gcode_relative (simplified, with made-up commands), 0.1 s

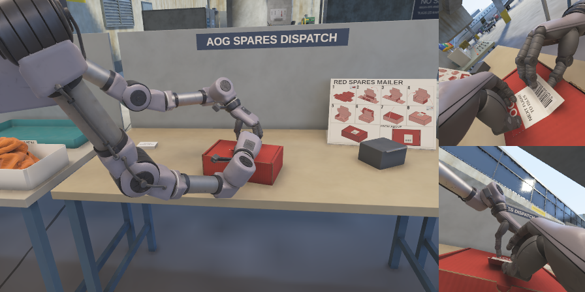R 606 35 113, 40 75 -52, 59 22 77, 25, tips 14 24 124, 22 63 125, 5 63 126, -12 64 122, -32 65 109. L 666 83 97, 0 1 -100, -59 80 1, 28, tips 14 -25 124, 22 -68 125, 5 -68 125, -13 -70 122, -33 -71 109. Base. Camera 26 -810 520, 47 80 -37, 86 -52 -4

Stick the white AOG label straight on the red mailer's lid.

T1 G91 G1 X-1.1 Y-0.9 Z-0.3 A0.0 B0.0 C0.0 S23.5
T1 M100 (thumb) 0.3 1.7 0.3
T2 G91 G1 X0.0 Y0.0 Z0.0 A0.0 B0.0 C0.0 S34.5
T2 M100 (index) 0.5 -1.3 -0.1
